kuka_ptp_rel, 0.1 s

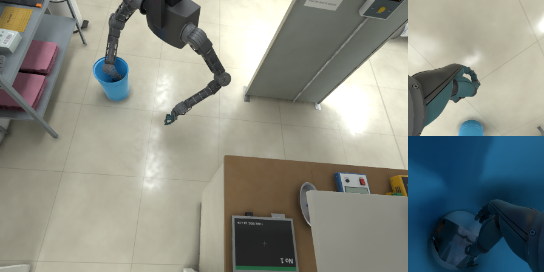R joints 7 37 -46 78 53 -68 -125, 320 -296 115, 28 -18 -94, -79 52 -34, 70, tips 15 4 124, 21 89 126, 4 89 125, -13 90 122. L joints -19 45 -12 106 59 -54 134, 397 270 279, 49 -77 -41, 24 -33 91, 0, tips 33 -78 94, 29 -110 121, 6 -40 64, -10 -37 59. Torso joints 87. Base. Camera 1052 850 1910, -41 -14 -90, -59 79 15

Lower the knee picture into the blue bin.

R: PTP_REL {A1 -0.43, A2 1.59, A3 0.44, A4 3.27, A5 0.39, A6 -1.36, A7 1.45}
